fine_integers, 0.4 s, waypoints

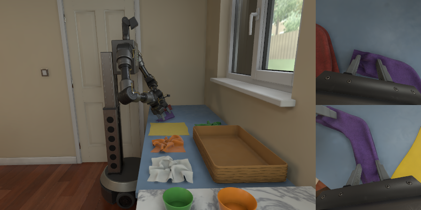R 338 -167 819, 35 33 -88, 68 -74 0, 41. L 417 50 819, 51 10 -85, 19 -98 0, 46. Base. Camera 303 -1753 1299, 0 98 -22, 100 -1 -2
33771,-16725,81857,-26827,-10444,-6828,4117,41748,4972,81879,-29637,-2920,-8371,4591,0,0,0

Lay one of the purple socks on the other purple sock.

33809,-16718,81660,-26841,-10440,-6790,4155,41708,5515,81710,-29610,-2908,-8375,5789,-2,0,1
